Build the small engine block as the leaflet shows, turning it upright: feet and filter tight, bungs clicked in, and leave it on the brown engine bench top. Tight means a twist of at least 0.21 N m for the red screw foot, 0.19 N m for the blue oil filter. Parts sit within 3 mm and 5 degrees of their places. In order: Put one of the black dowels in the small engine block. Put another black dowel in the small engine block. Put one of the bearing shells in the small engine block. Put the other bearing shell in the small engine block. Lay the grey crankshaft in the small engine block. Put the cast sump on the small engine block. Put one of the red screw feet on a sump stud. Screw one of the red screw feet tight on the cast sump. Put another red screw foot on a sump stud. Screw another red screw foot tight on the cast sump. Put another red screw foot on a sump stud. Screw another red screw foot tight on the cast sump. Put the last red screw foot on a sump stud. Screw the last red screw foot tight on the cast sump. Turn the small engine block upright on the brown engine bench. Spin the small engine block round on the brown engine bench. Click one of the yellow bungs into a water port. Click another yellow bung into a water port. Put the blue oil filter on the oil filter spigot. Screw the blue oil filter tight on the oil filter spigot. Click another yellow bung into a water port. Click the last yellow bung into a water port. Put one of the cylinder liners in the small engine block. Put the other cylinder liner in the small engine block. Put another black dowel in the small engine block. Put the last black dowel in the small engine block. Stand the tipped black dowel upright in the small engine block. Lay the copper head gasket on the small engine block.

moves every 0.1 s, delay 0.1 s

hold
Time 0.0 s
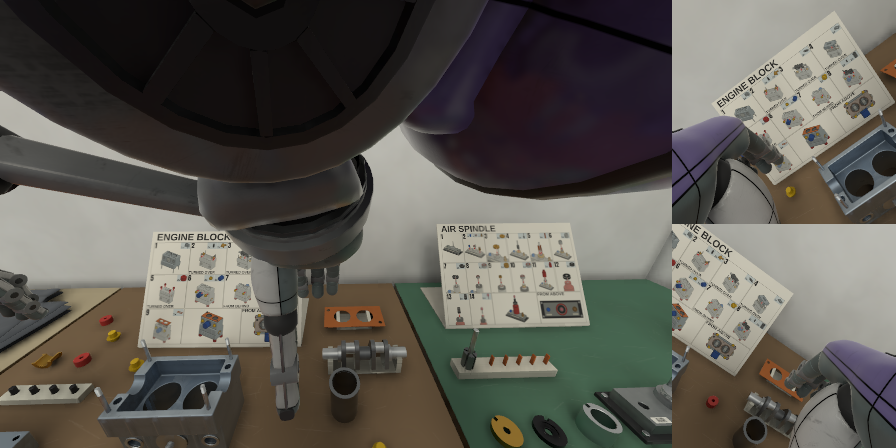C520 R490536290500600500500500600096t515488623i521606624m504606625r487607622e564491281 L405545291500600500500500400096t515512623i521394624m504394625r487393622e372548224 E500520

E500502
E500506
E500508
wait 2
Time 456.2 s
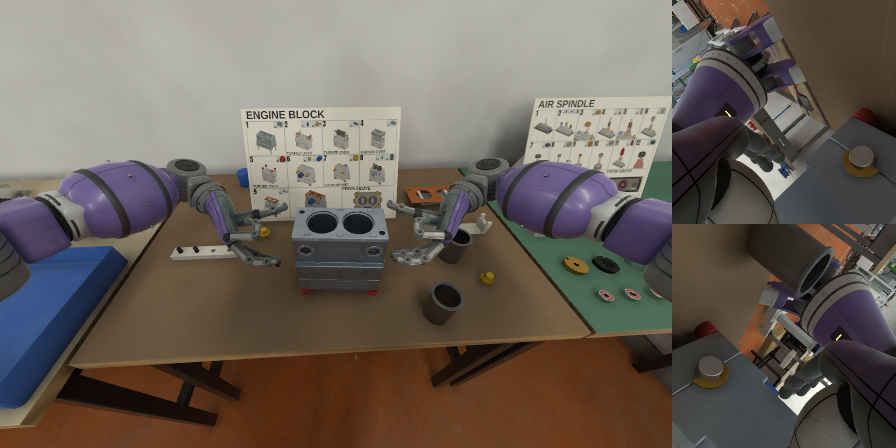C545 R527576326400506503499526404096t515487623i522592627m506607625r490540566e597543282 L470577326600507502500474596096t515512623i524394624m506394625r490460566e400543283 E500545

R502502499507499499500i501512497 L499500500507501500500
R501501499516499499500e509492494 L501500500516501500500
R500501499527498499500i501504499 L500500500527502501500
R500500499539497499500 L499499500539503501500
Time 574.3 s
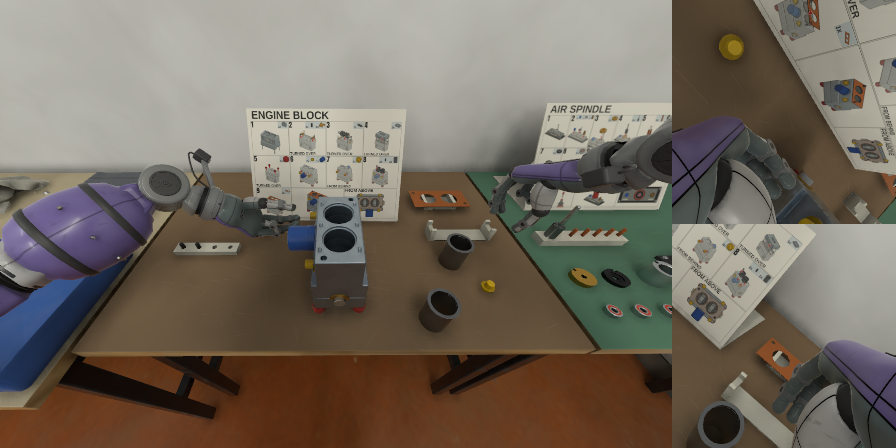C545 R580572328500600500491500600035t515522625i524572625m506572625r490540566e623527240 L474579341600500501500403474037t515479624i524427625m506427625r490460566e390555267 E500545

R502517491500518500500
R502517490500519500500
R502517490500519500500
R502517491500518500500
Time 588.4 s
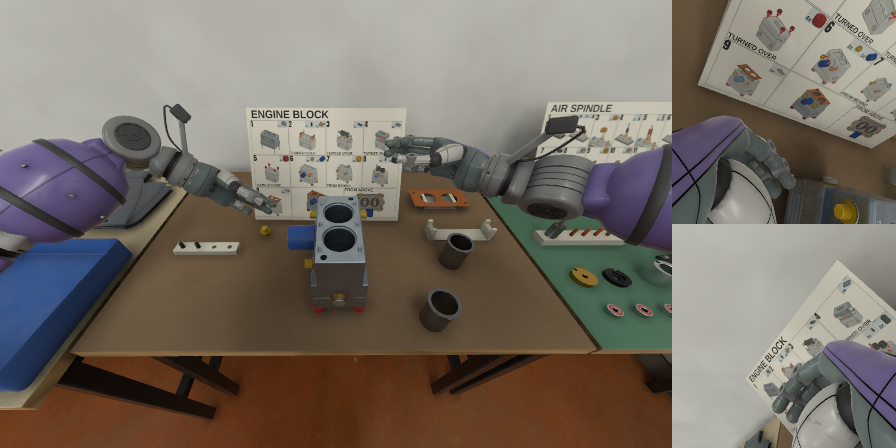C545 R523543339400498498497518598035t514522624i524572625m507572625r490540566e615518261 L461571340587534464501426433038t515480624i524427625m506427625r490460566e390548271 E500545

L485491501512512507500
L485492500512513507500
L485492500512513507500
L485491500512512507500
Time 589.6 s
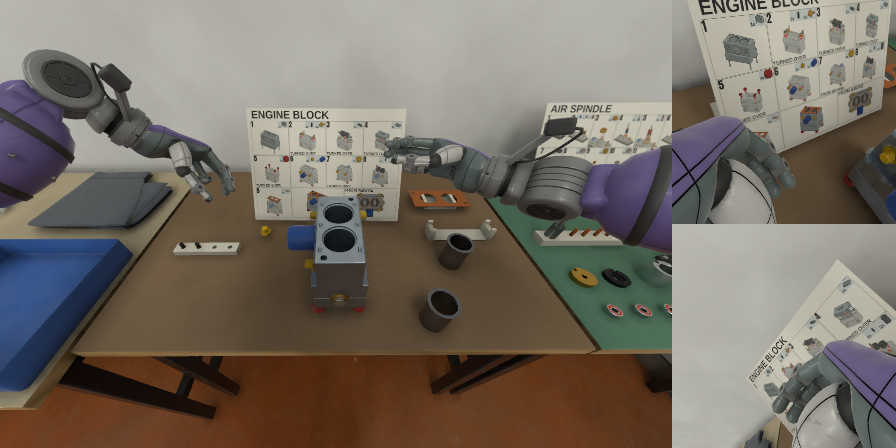C545 R523543340400498498497517598035t514522624i524572625m507572625r490540566e615518261 L439562340543580459472469409038t515480624i524427625m506427625r490460566e387539271 E500545

L485492499512512507500
L486492499512512507500
L486492498512512507500
L485492498512512507500
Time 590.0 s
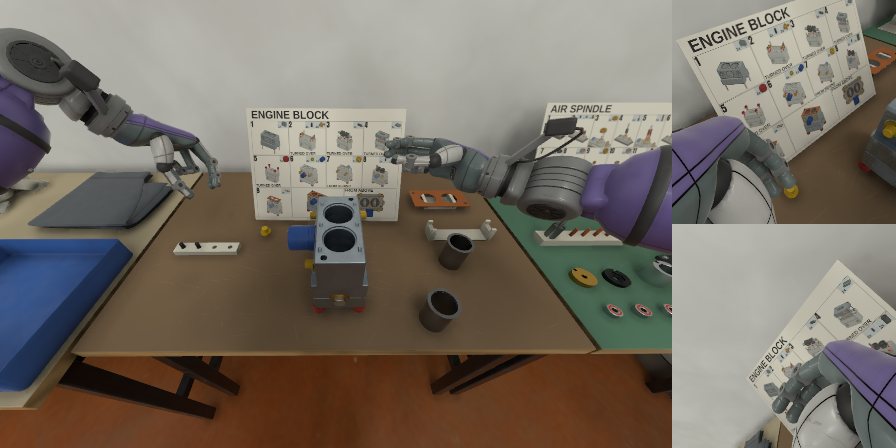C545 R523543340400498498497517598035t514522624i524572625m507572625r490540566e615518261 L433559340530589467460480411038t515480624i524427625m506427625r490460566e386538269 E500545

L485493498512512507500
L485493498512512507500
L485493498512513507500
L485493498512512507500
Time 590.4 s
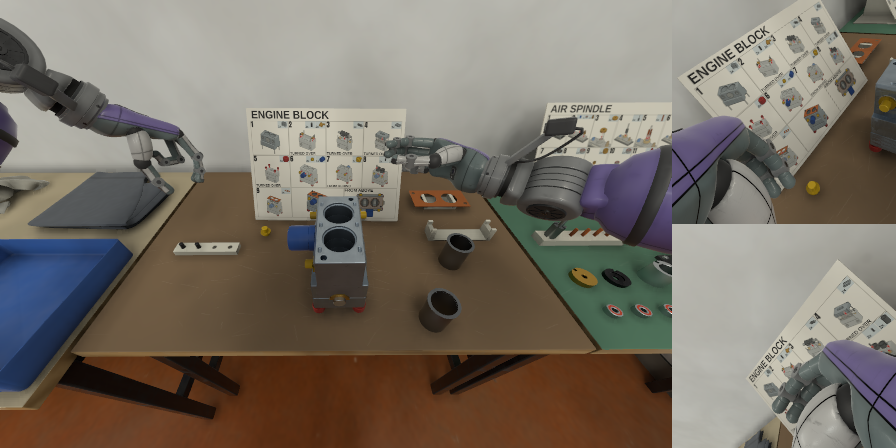C545 R523543340400498498497517598035t514522624i524572625m507572625r490540566e615518261 L426556340515597480446491416038t515480624i524427625m506427625r490460566e383536265 E500545

L485493498512512507500e493494489
L487494498511511507500
L490496499508508505500
L494498499504505503500
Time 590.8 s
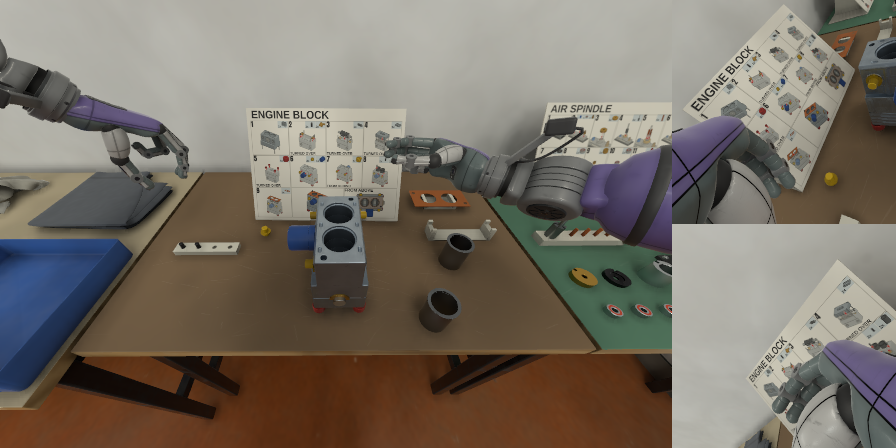C545 R523543340400498498497517598035t514522624i524572625m507572625r490540566e615518261 L419553339501600497431499427038t515480624i524427625m506427625r490460566e380534260 E500545

L497499500
hold
hold
hold
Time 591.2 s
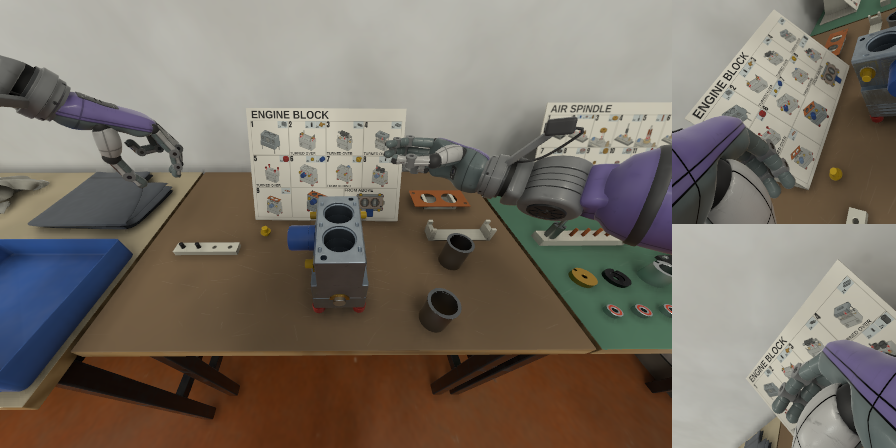C545 R523543340400498498497517598035t514522624i524572625m507572625r490540566e615518261 L417553339500600500429500430038t515480624i524427625m506427625r490460566e380534260 E500545

B500502500
B500509500
B499518500
B498525500
B498527500
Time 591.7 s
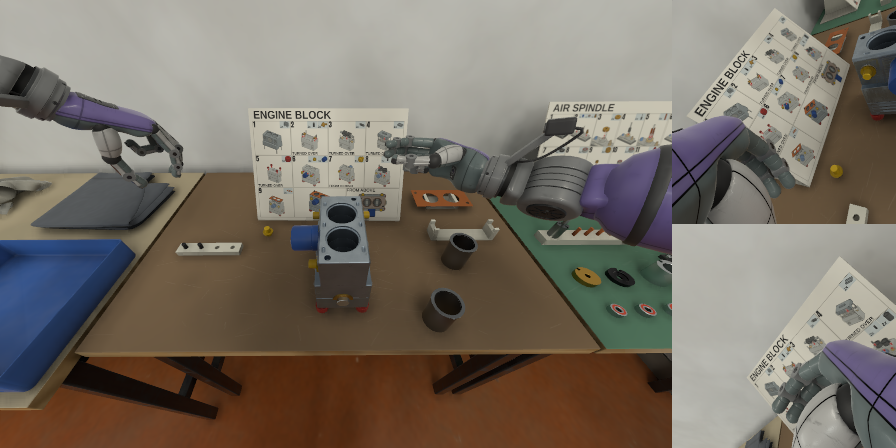C545 R523543340400498498497517598035t514522624i524572625m507572625r490540566e614518261 L417553339499600499429499429038t515480624i524427625m506427625r490460566e379534260 E500545

R500500499 B498526499
L501500500501500500500 B499520499
B499511500
L502499500
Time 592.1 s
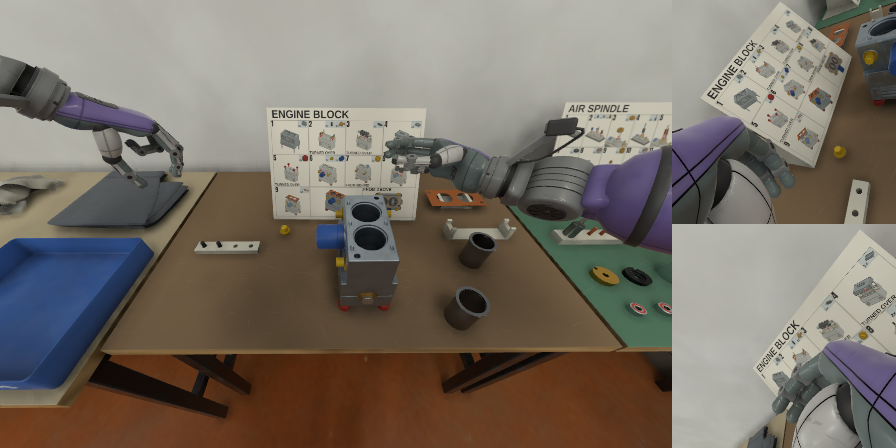C545 R524543339400498498497517598035t514522624i524572625m507572625r490540566e615518261 L418553340500600500429500429038t515480624i524427625m506427625r490460566e380534260 E500545

hold
hold
hold
hold
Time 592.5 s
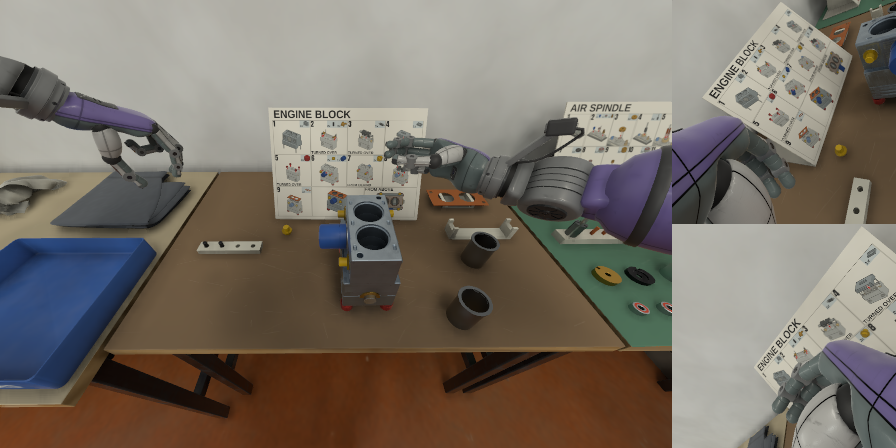C545 R524543339400498498497517598035t514522624i524572625m507572625r490540566e614518261 L417553339500600500429500429038t515480624i524427625m506427625r490460566e379534260 E500545

hold
hold
hold
R499500501501500499500
R497500503502501496500
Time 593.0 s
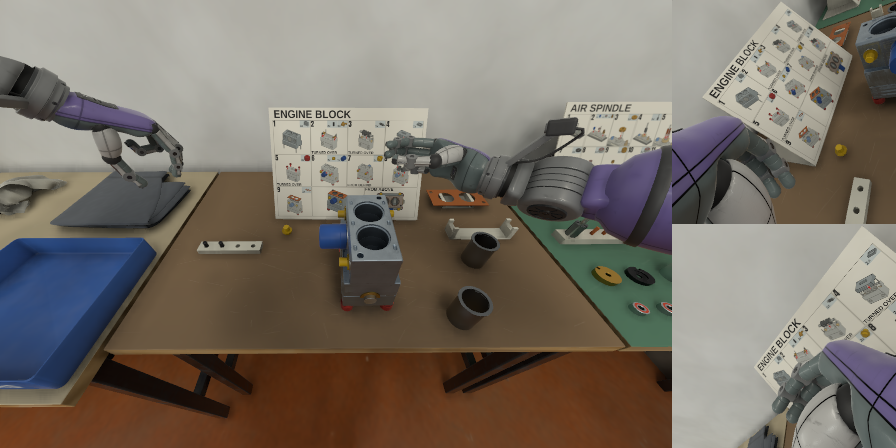C545 R524543339400498498497517598035t514522624i524572625m507572625r490540566e615518261 L417553339500600500429500429038t515480624i524427625m506427625r490460566e380534260 E500545

R495501506504502492500
R492501508506503488500
R490501509508504485500
R489501509510503481500
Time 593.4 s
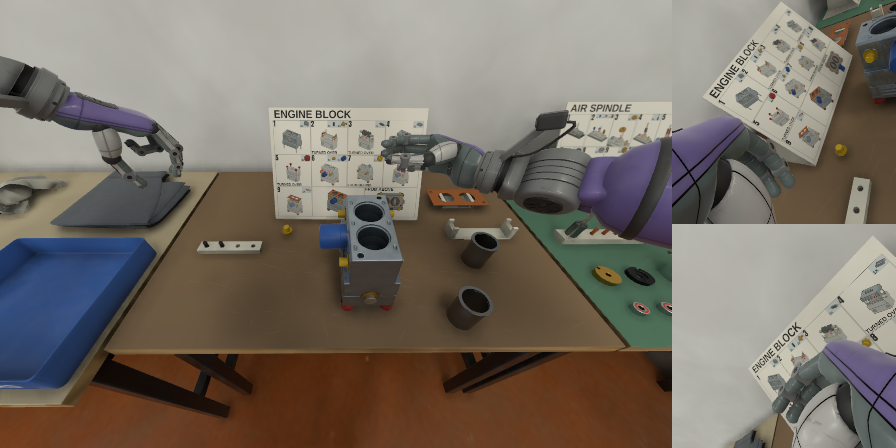C545 R522544342400509500502512599035t514522624i524572625m507572625r490540566e614518262 L417553339500600500429500429038t515480624i524427625m506427625r490460566e380534260 E500545

R490502509510502477500e496501508
R490501508511502473500e494500510
R491503504510500470500e495502510
R494502501509498469500e494504511
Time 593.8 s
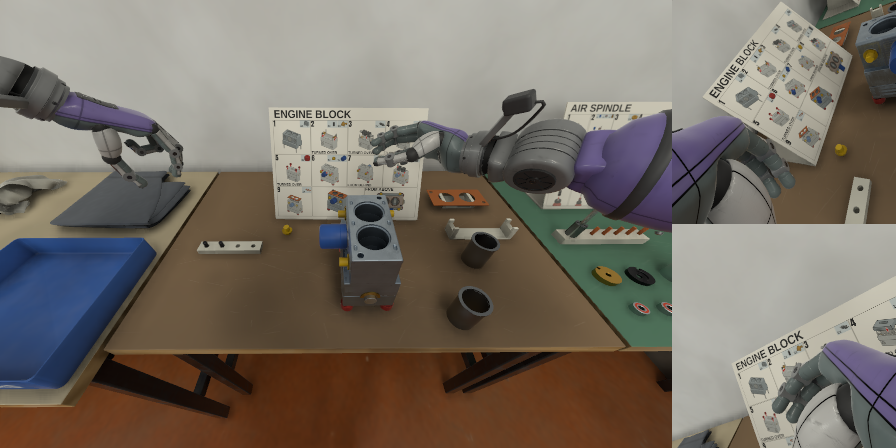C545 R517546346411545509506493600035t514522624i524572625m507572625r490540566e611519267 L417553339500600500429500429038t515480624i524427625m506427625r490460566e380534260 E500545

R497502496508495468500e494504511
R501503491507492467500e494505510 Le501502501
R504501486505490467500e494505509
R507501483503488469500e494506509
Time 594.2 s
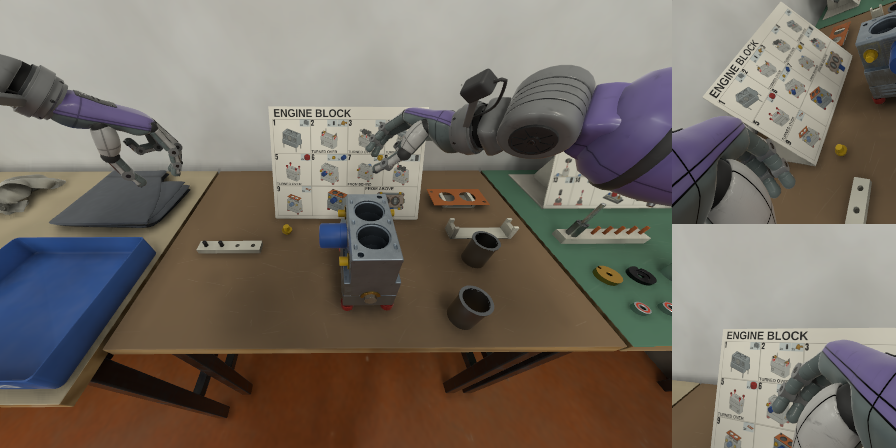C545 R518548344440580509491482598035t514522624i524572625m507572625r490540566e609522271 L417553340500600500429500429038t515480624i524427625m506427625r490460566e380535260 E500545

R510501481502487471500e493506509
R513498480501486473500e495505507
R514497480500486477500e494505507
R513498481499487480500e495504506
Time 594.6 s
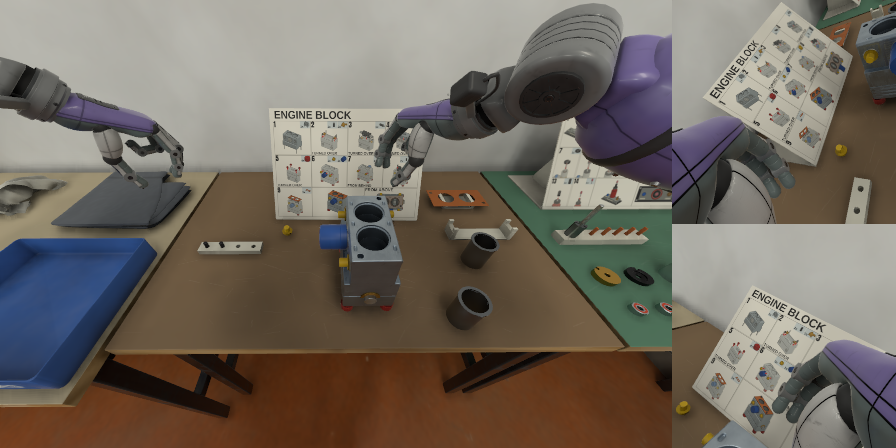C545 R524549335476597504466488593035t514522624i524572625m507572625r490540566e607525274 L417553340500600500429500429038t515480624i524427625m506427625r490460566e380535260 E500545

R512497485499489484500e497503504
R510497488499492488500e496502504
R507498492499494492500e497501503
R503499496499497496500e497501503
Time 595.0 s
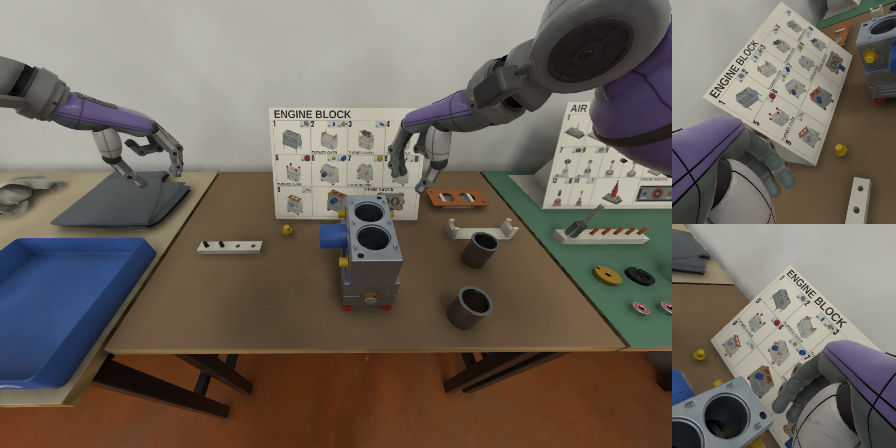C545 R529548329496600501452497588035t514522624i524572625m507572625r490540566e606525275 L417553340500600500429500429038t515480624i524427625m506427625r490460566e380535260 E500545

R501500499
hold
hold
R494503503500502500500
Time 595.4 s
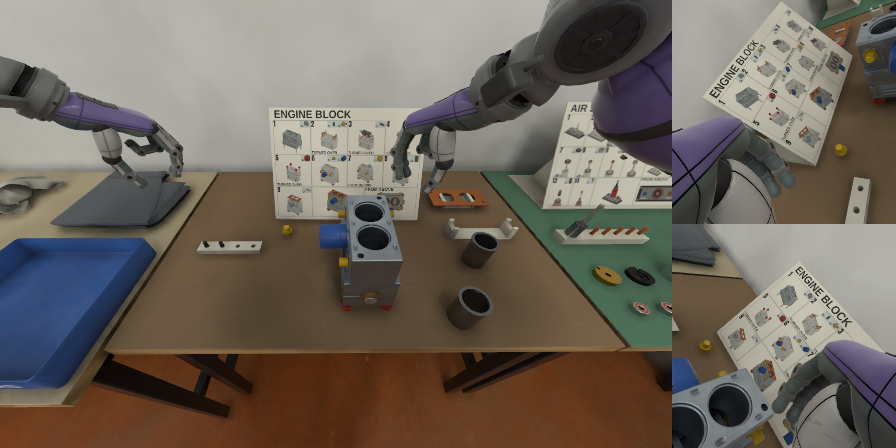C545 R530548328500600500450500587035t514522624i524572625m507572625r490540566e605526275 L417553339500600500429500429038t515480624i524427625m506427625r490460566e380535260 E500545

R487506506500504500500
R475511512500508499500
R465514517500512500500
R458517520500515500500
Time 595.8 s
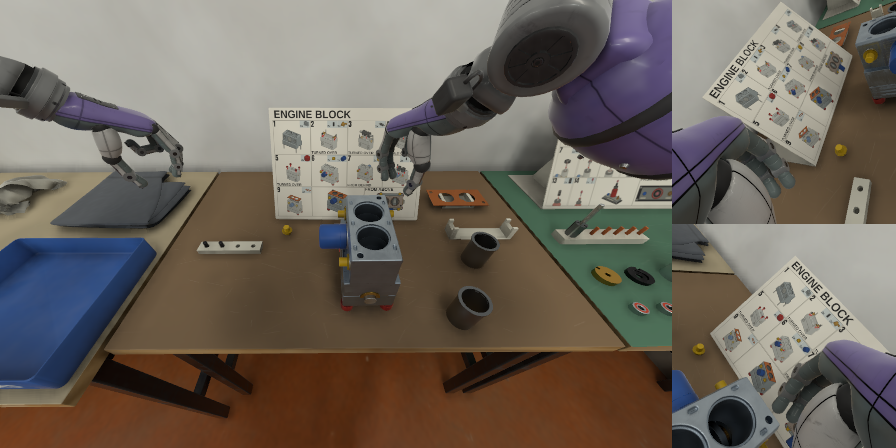C545 R522551332500600500458500591035t514522624i524572625m507572625r490540566e601526281 L417553339500600500429500429038t515480624i524427625m506427625r490460566e380535260 E500545

R457518520500516500500
R456519520501515500500e454502528
R455519521501515500500e451500525
R455518522501516500500
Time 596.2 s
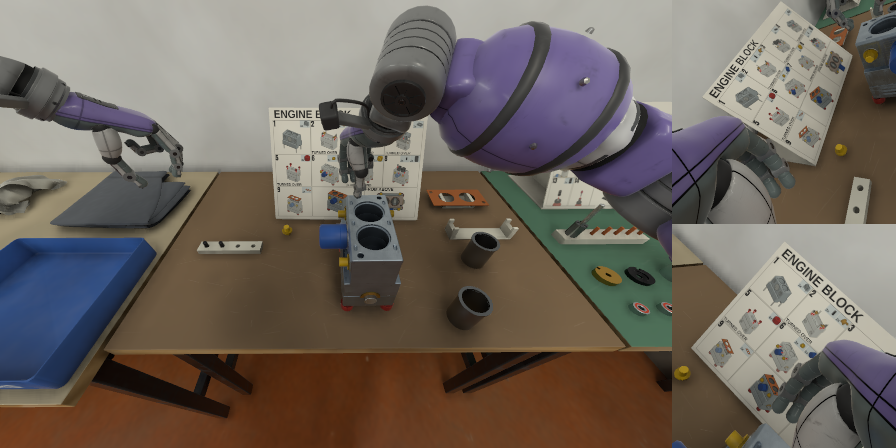C545 R501560342500600499482501598035t514522624i524572625m507572625r490540566e577528296 L417553339500600500429500429038t515480624i524427625m506427625r490460566e380535260 E500545

R455518521501516500500
R455519521501516500500
R455519521501516500500
R455520521501515500500
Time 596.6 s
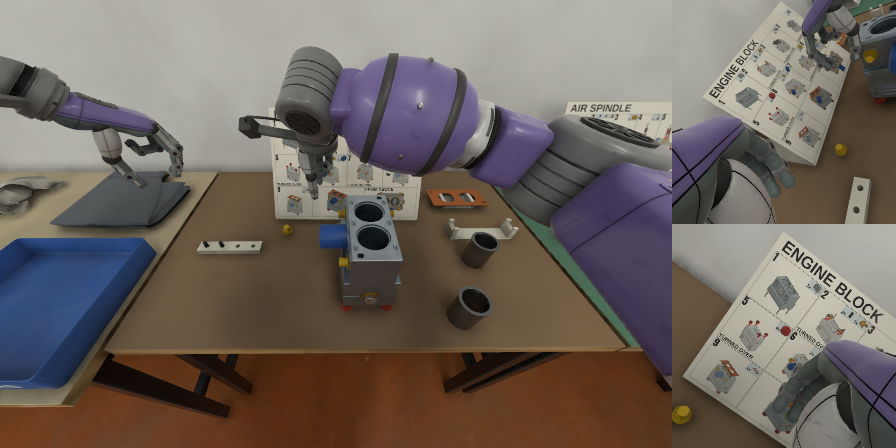C545 R485567350500600499503501600035t514522624i524572625m507572625r490540566e559529302 L417553339500600500429500429038t515480624i524427625m506427625r490460566e380535260 E500545

R457523520501515500500e440499499
R463529518501513500500e445499495
R470536515501511500500e452509491
R482543509
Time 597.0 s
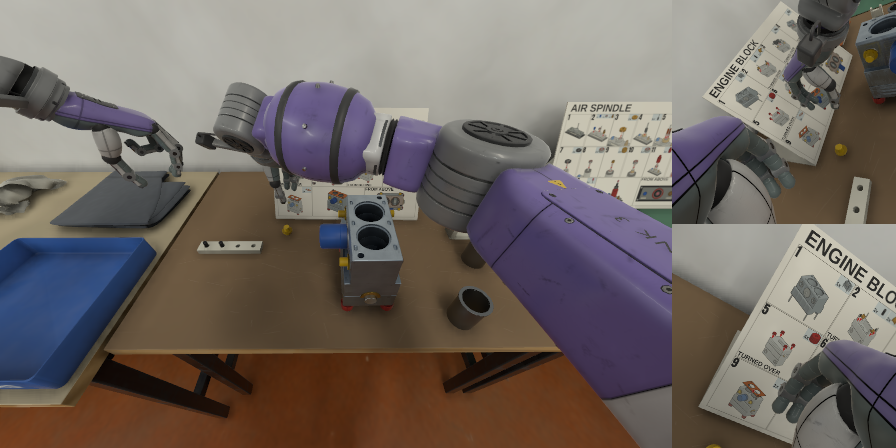C545 R468577358501600499523501597035t514522624i524572625m507572625r490540566e534530302 L417553339500600500429500429038t515480624i524427625m506427625r490460566e380535260 E500545

R493545504501502501500
R499536501
R500523500
R500510500501500500500
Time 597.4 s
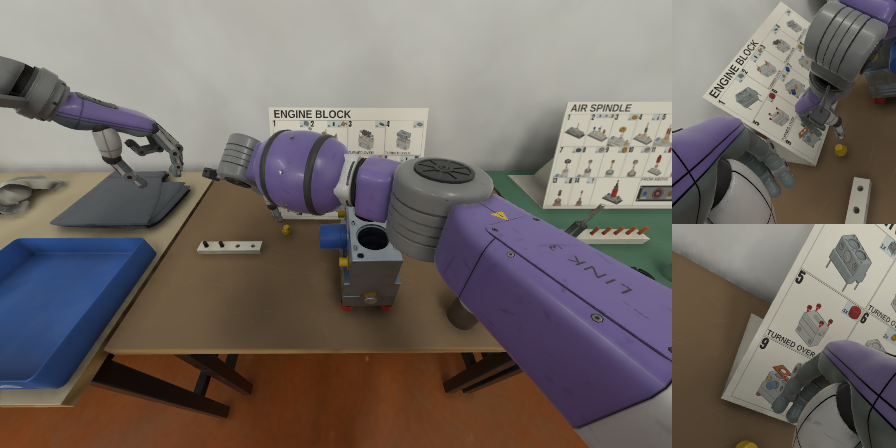C545 R464594359500600499526501597035t514522624i524572625m507572625r490540566e525539299 L417553339500600500429500429038t515480624i524427625m506427625r490460566e380535260 E500545

hold
R500501500
hold
hold
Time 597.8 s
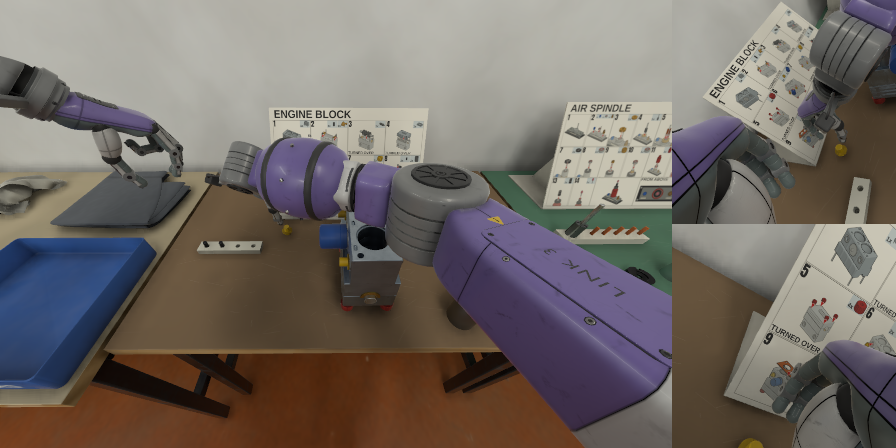C545 R464595359500600500526500596035t514522624i524572625m507572625r490540566e525540299 L417553339500600500429500429038t515480624i524427625m506427625r490460566e380535260 E500545

R500503500
R500507500
R499513499
R498517499
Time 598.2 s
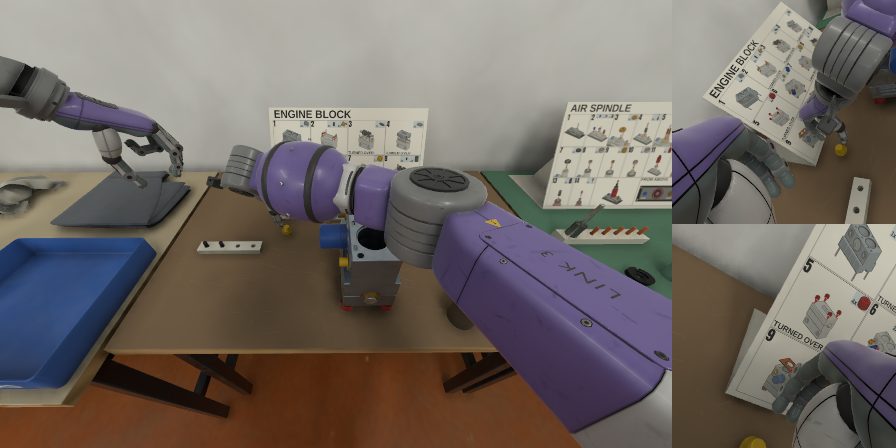C545 R464597359500600500526500596035t514522624i524572625m507572625r490540566e525541299 L417553339500600500429500429038t515480624i524427625m506427625r490460566e380535260 E500545

R498518499
R500518500500501500500
R500514500
R500509500
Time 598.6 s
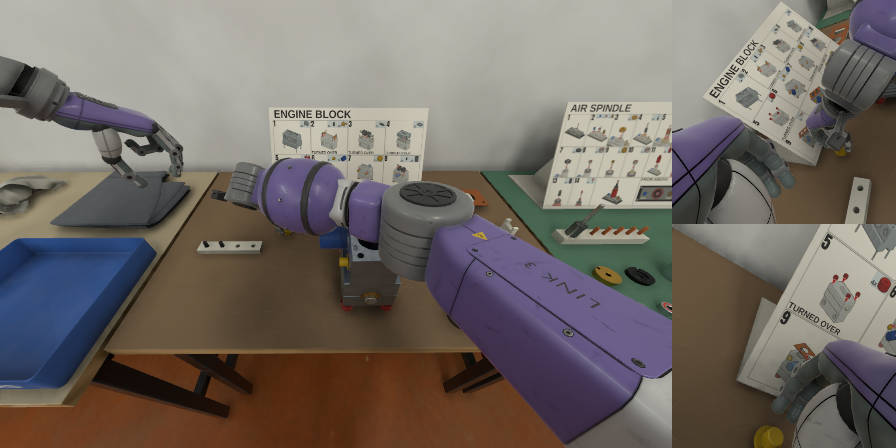C545 R464605359500600500527500596035t514522624i524572625m507572625r490540566e523545297 L417553339500600500429500429038t515480624i524427625m506427625r490460566e380535260 E500545

R500504500
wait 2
Rt501503500i500498500m500497500
Rt501505500i500496500m500495500
Ri500496500m500495500
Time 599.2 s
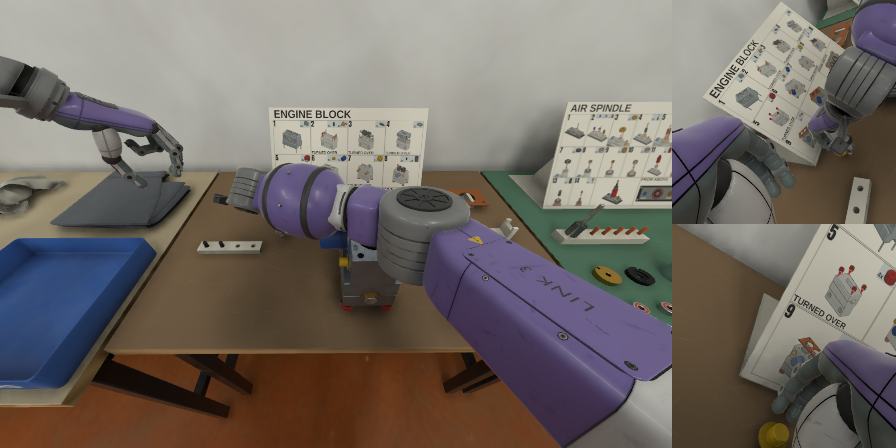C545 R464607359500600500527500596033t515523624i524571625m507571625r490540566e522546297 L417553339500600500429500429038t515480624i524427625m506427625r490460566e380535260 E500545

Rt500504500i500496500m500495500
Rt500504500i500496500m500495500
Rt500504500i500496500m500495500
Rt500504500i500496500m500495500
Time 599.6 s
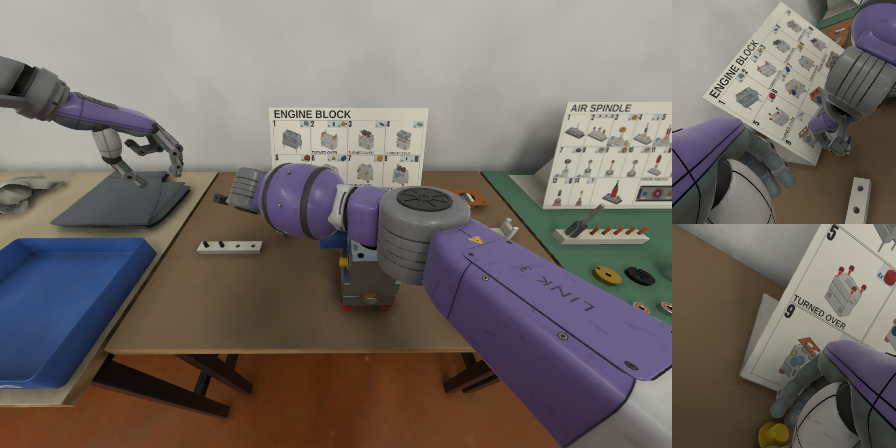C545 R464607359500600500527500596023t515528624i524566625m506565625r490540566e522546297 L417553339500600500429500429038t515480624i524427625m506427625r490460566e380535260 E500545

Rt500504500i500496500m500495500
Rt500504500i500496500m500495500
Rt500504500i500496500m500495500
Rt499500500i500495500m500499500
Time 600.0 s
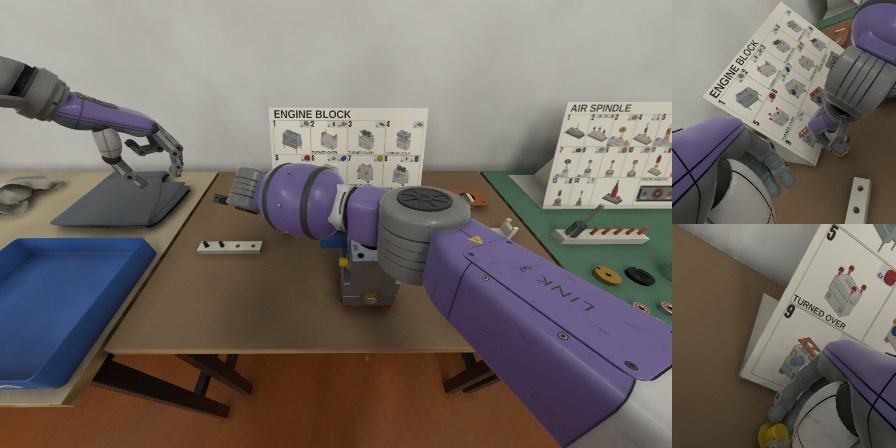C545 R464607359500600500527500596012t516533624i524561625m507559626r490540566e522546297 L417553339500600500429500429038t515480624i524427625m506427625r490460566e380535260 E500545

Ri500495500
Ri500495500
Rt500506498i499499499m500496498
Rt502516495i498496498m499492497r500500498
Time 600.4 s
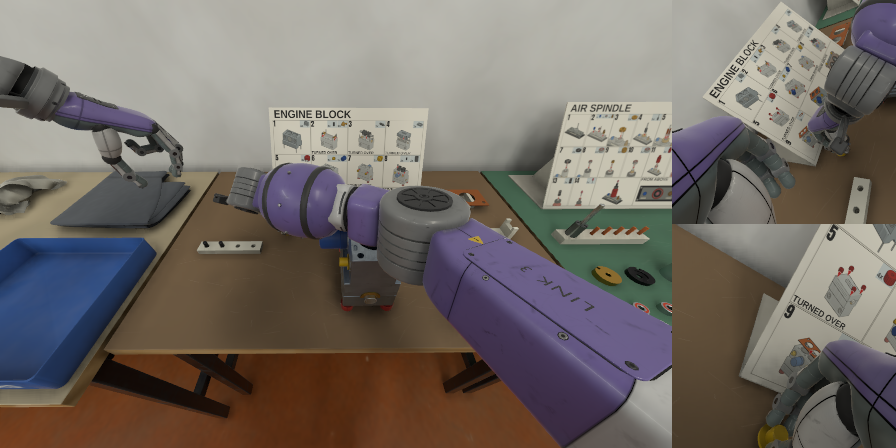C545 R464606359500600500527500596011t515532625i524556626m507558626r490540566e522546297 L417553339500600500429500429038t515480624i524427625m506427625r490460566e380535260 E500545

Rt503523492i498493496m499489495r500500497
Rt502517495i499493498m499492497
R500498500t501515495i499492497r500500497
R500495500r500500497
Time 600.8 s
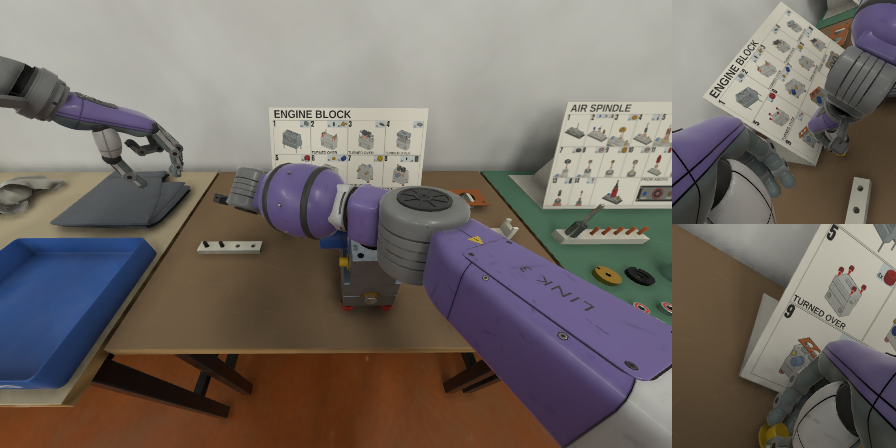C545 R464606359500600500527500596007t516535624i524558625m506557625r490540563e522546297 L417553339500600500429500429038t515480624i524427625m506427625r490460566e380535260 E500545

R500490500i498492497m500492496
R500488500r500500497
R500490500
R500493500
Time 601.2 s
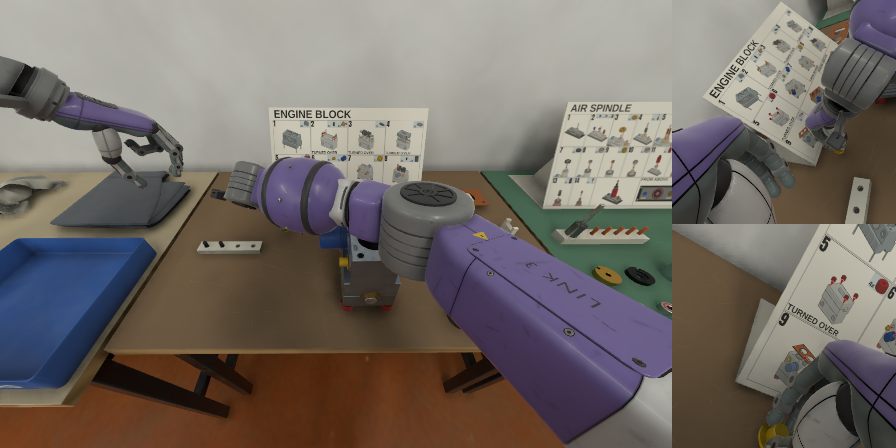C545 R464603359500600500527500596007t516535624i524557625m506557625r490540560e523545297 L417553339500600500429500429038t515480624i524427625m506427625r490460566e380535260 E500545

R500496500r500501498
hold
hold
R501493500499500501500r500501499
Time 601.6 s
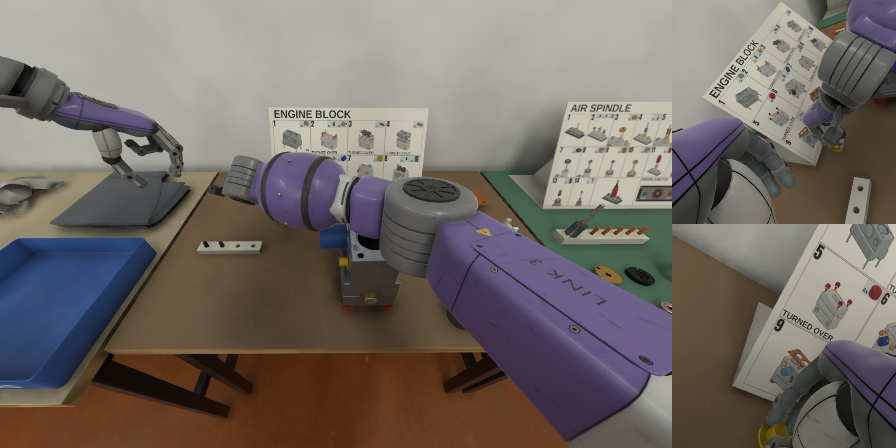C545 R464601359500600500527500596007t516535624i524557625m506557625r490541557e523544298 L417553339500600500429500429038t515480624i524427625m506427625r490460566e380535260 E500545

R501484499499501502500
R502470499498502503500
R502458498497503504500r500501499e509477506
R504450498496503505500t500516495m499491496e512473506
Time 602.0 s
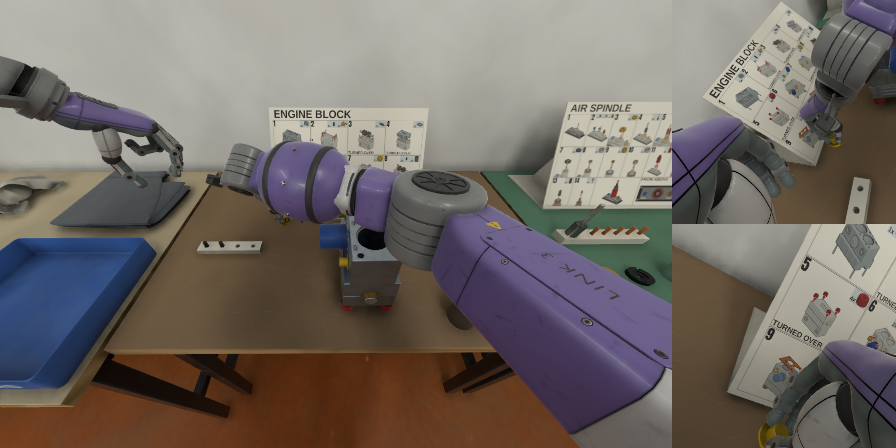C545 R464594358497600498528502596007t516535624i524557625m506557625r490542557e525541299 L417553339500600500429500429038t515480624i524427625m506427625r490460566e380535260 E500545

R506449496496504506500e514467506
R512450493495505508500t501518494i498491497e523464506 L502501499498498499500
R520454489494506509500t501520492i498490496m500489494e532468505 L506502498496496498500e500497500
R531462483492507511500t501521492i498489496e545480504 L511504496493493496500
